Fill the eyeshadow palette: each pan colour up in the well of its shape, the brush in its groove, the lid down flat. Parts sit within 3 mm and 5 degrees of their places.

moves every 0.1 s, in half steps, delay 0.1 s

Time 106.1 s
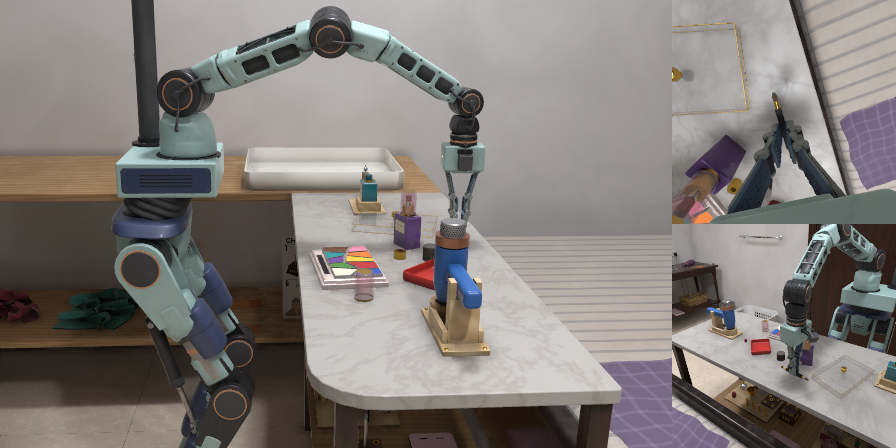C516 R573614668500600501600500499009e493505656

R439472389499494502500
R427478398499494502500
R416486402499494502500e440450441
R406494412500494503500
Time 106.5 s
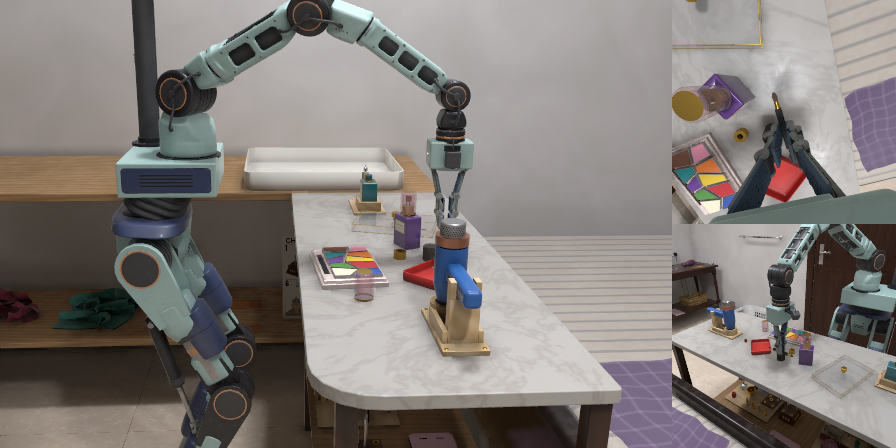C516 R558609644501600500600499504009e481493643

R395502424500494503500
R389506437500494503500
R380508445499494502500
R376508455502494501500
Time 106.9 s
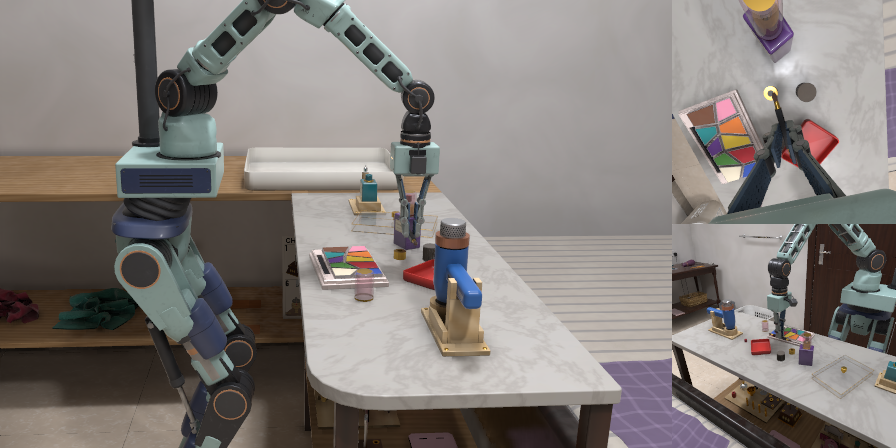C516 R535609627500600500600500509009e466482635

R373512468502494501500
R375516479500494503500
R386518487
R405516492500496503500
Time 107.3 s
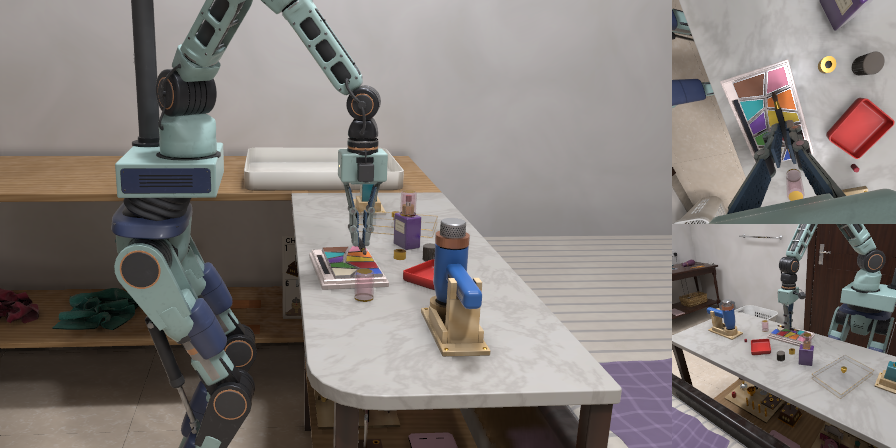C516 R507613621500600500599500513009e452474633

R432512496
R457510500
R480510500
R496510499
